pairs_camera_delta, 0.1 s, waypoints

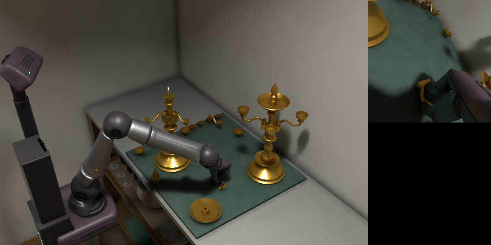R 141 237 1758, 10 84 53, 43 -52 74, 0, tips 15 36 124, 16 56 126, 7 44 65, -10 42 57, -22 41 52. Base. Camera 1258, -3 -81 -59

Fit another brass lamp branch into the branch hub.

position x=+11 y=+5 z=-8 rotation rx=-0.6 ry=-14.4 rz=-10.4 grip=+1 thumb thumb_x=+1 thumb_y=+7 thumb_z=-2 index index_x=+1 index_y=-7 index_z=-2 middle middle_x=+0 middle_y=+0 middle_z=+0 ring ring_x=+0 ring_y=-1 ring_z=+1 little little_x=+0 little_y=+0 little_z=+0 | base forward=+0 left=+0 turn_left=+0.0
